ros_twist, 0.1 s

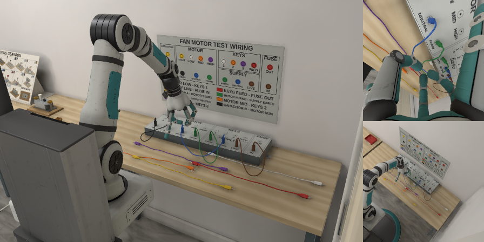R 591 27 140, 15 -18 -97, 16 -97 20, 16, tips 0 -16 133, 113 -36 129, 9 13 133, -10 13 133, -115 -37 127. Base. Camera -489 -626 814, 75 47 -46, 51 -86 -5

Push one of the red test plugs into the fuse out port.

twist: {linear: {x: -0.031, y: -0.215, z: -0.018}, angular: {x: 0.25, y: -0.07, z: -0.85}}
gripper: {position: 0.017}
thumb: {thumb_x: 0.000, thumb_y: 0.000, thumb_z: 0.000}
index: {index_x: 0.000, index_y: 0.000, index_z: 0.000}
middle: {middle_x: 0.000, middle_y: 0.000, middle_z: 0.000}
ring: {ring_x: 0.000, ring_y: 0.000, ring_z: 0.000}
little: {little_x: 0.000, little_y: 0.000, little_z: 0.000}
cmd_vel: {linear: {x: 0.000, y: 0.000}, angular: {z: 0.00}}
